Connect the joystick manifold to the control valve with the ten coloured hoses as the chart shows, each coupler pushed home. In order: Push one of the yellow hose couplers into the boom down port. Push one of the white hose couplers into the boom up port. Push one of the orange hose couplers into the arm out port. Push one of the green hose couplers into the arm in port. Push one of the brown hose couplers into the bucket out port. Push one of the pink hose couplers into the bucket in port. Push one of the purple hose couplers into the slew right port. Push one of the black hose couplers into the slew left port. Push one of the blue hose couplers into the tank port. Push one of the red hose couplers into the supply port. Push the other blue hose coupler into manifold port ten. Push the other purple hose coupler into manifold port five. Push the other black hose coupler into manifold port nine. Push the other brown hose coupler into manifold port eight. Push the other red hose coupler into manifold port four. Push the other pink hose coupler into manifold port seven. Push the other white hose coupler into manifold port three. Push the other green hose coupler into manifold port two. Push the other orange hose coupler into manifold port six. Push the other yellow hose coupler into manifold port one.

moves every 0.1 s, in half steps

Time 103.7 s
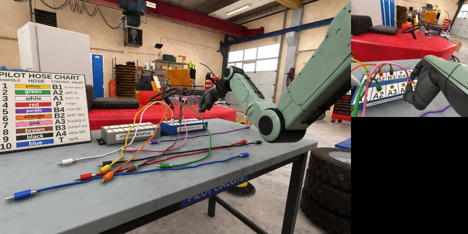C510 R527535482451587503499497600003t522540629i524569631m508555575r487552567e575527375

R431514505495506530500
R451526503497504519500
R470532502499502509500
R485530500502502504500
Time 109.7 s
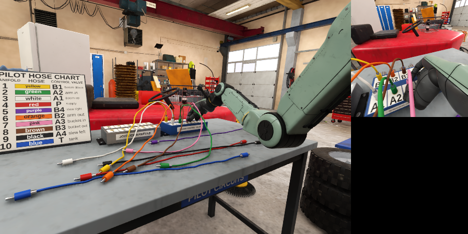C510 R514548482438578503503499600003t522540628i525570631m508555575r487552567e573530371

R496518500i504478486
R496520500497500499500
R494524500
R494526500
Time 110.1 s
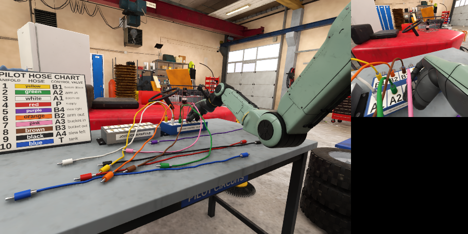C510 R514548483438578502503500600003t524540628i524569630m508555575r487552567e572530371

R496528500
R496528500
R496528500
R496522500
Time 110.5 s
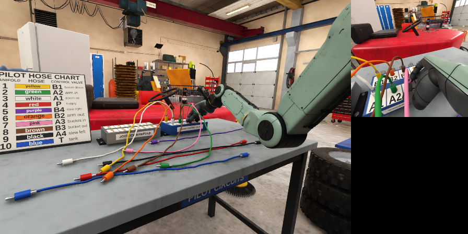C510 R514550483438578502503499600003t524540628i524569630m508555575r486552567e572530371

hold
hold
R496514500
R496508500
R496500500
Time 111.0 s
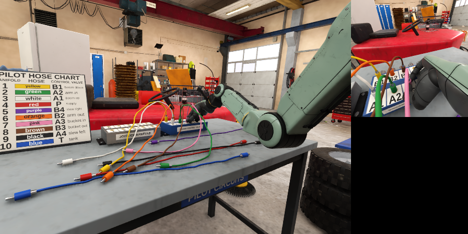C510 R514550482438578502503500600003t524540628i524569630m508555575r486552567e572530371

R498494501
R498492501
hold
hold
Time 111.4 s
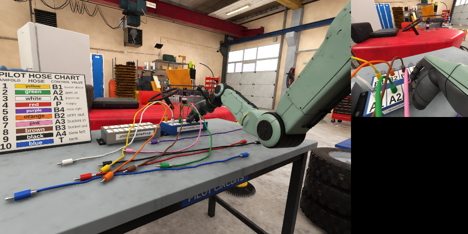C510 R514549483438579501503501600003t523540629i524569631m508555575r486552567e572530371

Rt501512494i502488494
Rt501500500i500499500
Rt500499500i500501500
hold
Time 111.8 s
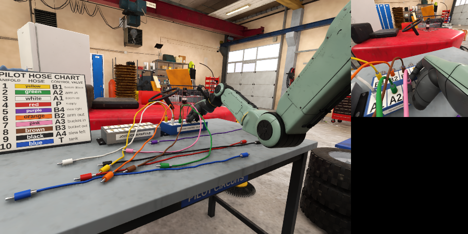C510 R514549483438578502503501600004t523539629i524570632m508555575r486552567e572530371

Rt501499499i500501499
Ri500501499
Rt501495500i499505499m500500501r500500501
Rt500494500i499508500m500499506r500498506
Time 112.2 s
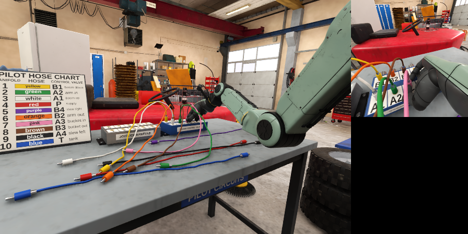C510 R514549483438578502503500600010t523535629i524573630m508555576r486552568e572530371

Ri499506500m500497509r500497508
Rt499500500m500498509r500497508
Rt499502500m500499508r500499506
Rr500500504
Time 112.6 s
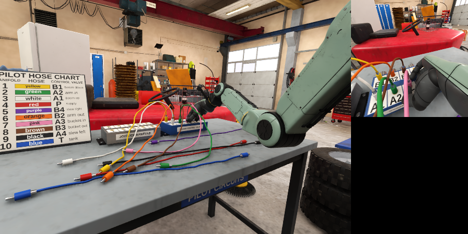C510 R514549483438578502503500600012t522534629i523578631m508552587r487548577e572530371

Rm500501503r500500503
Rt500501500m500501502
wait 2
R504496500
R513492499
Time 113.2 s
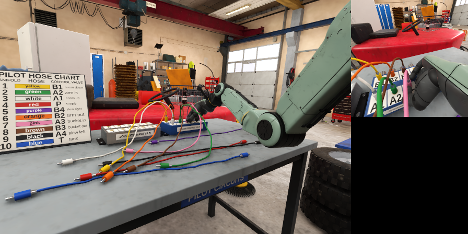C510 R514548483438578502503501600012t522535629i523578631m508553589r487548580e573530371

R523480499
R534472499
R540464498
R542466497
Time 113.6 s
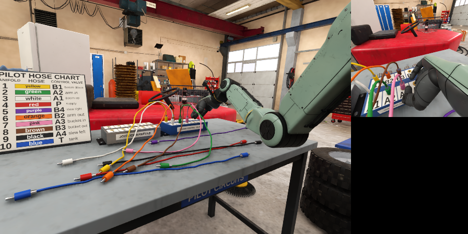C510 R521542482438578502503500600012t522535629i523578631m508553590r487548580e575530371

R534472499
R524482501
hold
R502498499
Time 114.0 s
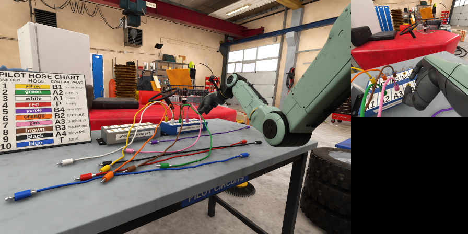C510 R527538482438578502503500600012t522535629i523578631m508553590r487548580e577529372

hold
hold
R514500507502496495500
R530502515505494487500
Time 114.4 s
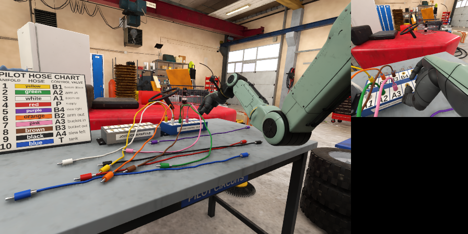C510 R529538483440580501501499600012t522535629i523578631m508553590r487548580e578529373

R555504527510490476500
R576506537512484467500
R592506544514480461500
R600506547516478456500
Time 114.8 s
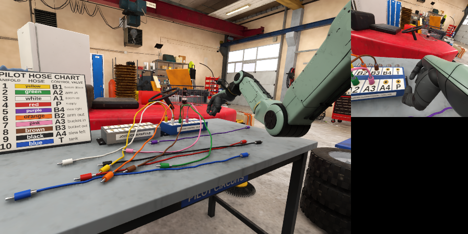C510 R548540492463593504487491599012t522535629i523578631m508553590r487548580e582524380

R603508548517478454500
R604508547517480454500
R604510545520480455500
R602510546520478455500
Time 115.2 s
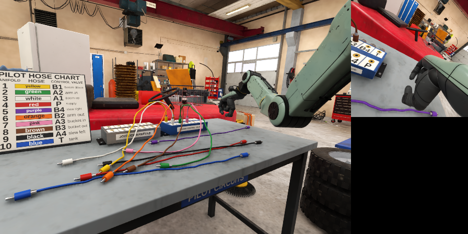C510 R573543503495599514466486593012t522535629i523578631m508553590r487548580e587519386

R602510546517478454500
R604512545517480454500
R604514545520480455500
R603514543520478455500
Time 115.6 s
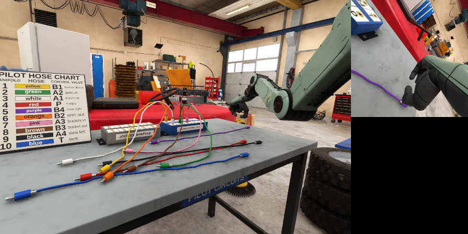C510 R597546514526592528447489584012t522535629i523578631m508553590r487548580e593514391

R593512541517480458500
R582512535515484463500
R561508526513488473500
R539506516507492482500
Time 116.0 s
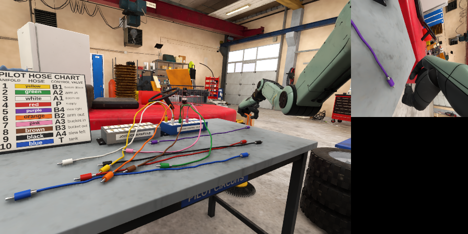C510 R615547521543581540435496576012t522535629i523578631m508553590r487548580e599510393

R516502506505496491500
R503500501
hold
hold
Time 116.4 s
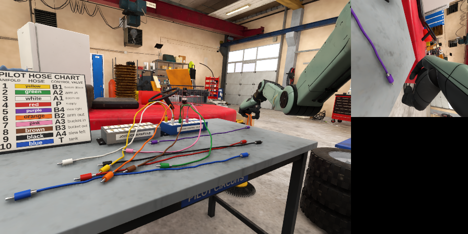C510 R616547522545579542434497575012t522535629i523578631m508553590r487548580e600510393

R494510496504504494500
R490522491510508487500
R484538487514512481500
R481544486517514478500
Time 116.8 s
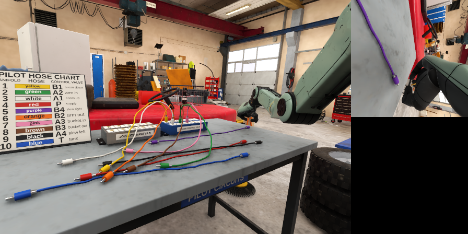C510 R614553520555570544440497580012t522535629i523578631m508553590r487548580e595516389

R483546485516510480500
R487542490513508484500
R493534494
R497526497
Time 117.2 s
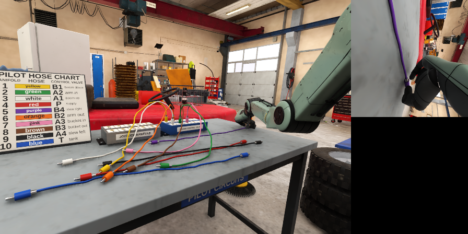C510 R612561518564562546443497582012t522535629i523578631m508553590r487548580e591522383

R500518500
R500510500
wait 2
R500504500
hold
Rt501501500i500498500
Rt501504500i501495500
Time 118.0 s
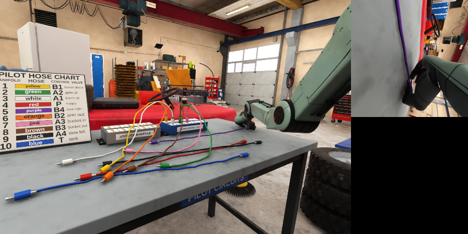C510 R612563519564562546443497582011t521535628i523577631m508553590r487548580e591522383

hold
Ri501495500
Ri500495500
Rt500502500i500495500
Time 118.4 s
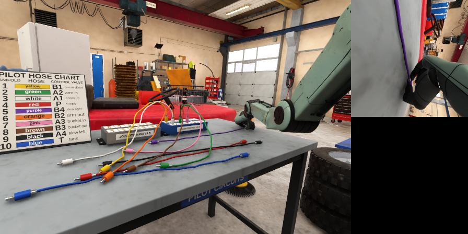C510 R612563519564562546443497582004t522539629i524572631m508553590r487548580e591522383

Ri500495500
Rt501501499i501496498
Rt501510495i502489494m500500497r500501497
Rt503518490i504482489m500499496r500500496
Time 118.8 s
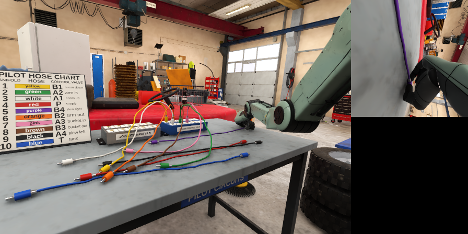C510 R612563519564562546443497582002t522540628i524570630m508553588r487549578e591522383

Rt503519489i504481488
Rt503521489i505479488m500500496r500500497
Rm500500496r500500497
Rm500500496r500500497
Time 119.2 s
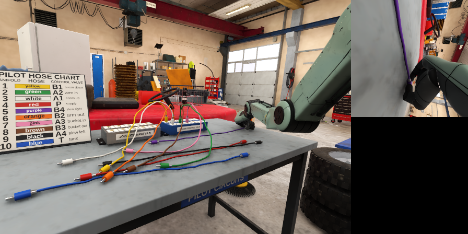C510 R612562519564561546443497582002t522540628i524569631m508552583r487549574e591522383

Rm500500496r500501497
Rm500500496r500501497
hold
Rm500501497r500501497
hold
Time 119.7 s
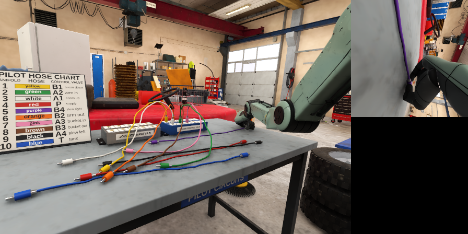C510 R612562519564561546443497582002t522540628i524569631m508553577r487550569e591522383

hold
R501498497m500501499r500502498
R499488498
R488472498500502504500t503520489i504482489m500501499
